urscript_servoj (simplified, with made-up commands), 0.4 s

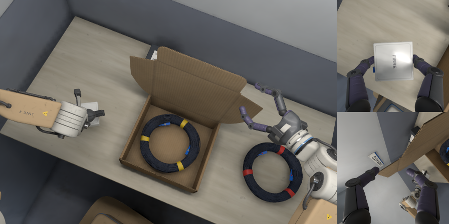R joints 108 12 -82 20 -53 49 -90, 652 -98 1191, 40 87 -30, -57 -3 -82, 63, tips 0 -40 146, 0 40 146. L joints 120 36 -123 117 -77 -10 -62, 431 344 904, 32 27 -91, 64 -77 0, 80, tips 0 50 146, 0 -46 147. Torso joints 445. Base. Camera 253 -13 1864, 34 11 -93, 53 -85 9
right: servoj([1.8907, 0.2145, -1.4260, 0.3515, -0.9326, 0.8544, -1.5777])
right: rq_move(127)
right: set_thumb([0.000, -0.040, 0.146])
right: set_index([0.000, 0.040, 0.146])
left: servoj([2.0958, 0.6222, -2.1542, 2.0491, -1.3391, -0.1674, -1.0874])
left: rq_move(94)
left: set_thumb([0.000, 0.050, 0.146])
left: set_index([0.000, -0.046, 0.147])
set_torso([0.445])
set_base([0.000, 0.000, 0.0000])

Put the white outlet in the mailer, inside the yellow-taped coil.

right: servoj([1.8893, 0.2147, -1.4231, 0.3518, -0.9350, 0.8518, -1.5808])
right: rq_move(126)
left: servoj([2.1029, 0.4531, -2.0851, 1.8959, -1.2610, -0.0917, -1.3407])
left: rq_move(125)
left: set_thumb([0.000, 0.027, 0.144])
left: set_index([0.000, -0.014, 0.141])
set_base([0.000, 0.000, -0.0002])
